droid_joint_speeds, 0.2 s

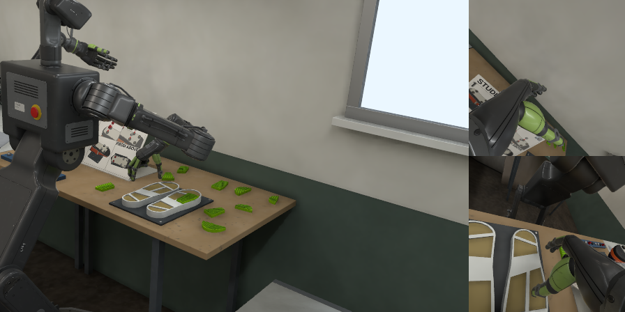R joints 59 44 -74 105 103 -88 -90, 329 -138 885, 1 1 -100, -84 55 -1, 87, tips 15 -5 124, 24 98 126, 7 98 125, -10 40 66, -21 39 60. L joints 43 52 2 114 73 -78 108, 517 270 1263, 43 -89 -16, -78 -45 43, 96, tips 15 12 123, 21 -106 124, 4 -106 125, -13 -107 122, -28 -104 102. Torso joints 458. Base. Camera -969 -1342 1545, 80 51 -30, 56 -82 9

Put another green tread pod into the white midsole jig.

[0.07, -0.83, -0.21, -0.11, -0.19, -0.24, -0.01, 0.09, 0.000, 0.000, 0.000, 0.000, 0.000, 0.000, 0.000, 0.000, 0.000, 0.000, 0.000, 0.000, 0.000, 0.000, 0.000, 0.00, 0.00, 0.00, 0.00, 0.00, 0.00, 0.00, 0.00, 0.000, 0.000, 0.000, 0.000, 0.000, 0.000, 0.000, 0.000, 0.000, 0.000, 0.000, 0.000, 0.000, 0.000, 0.000, 0.000, 0.000, 0.000, 0.00]
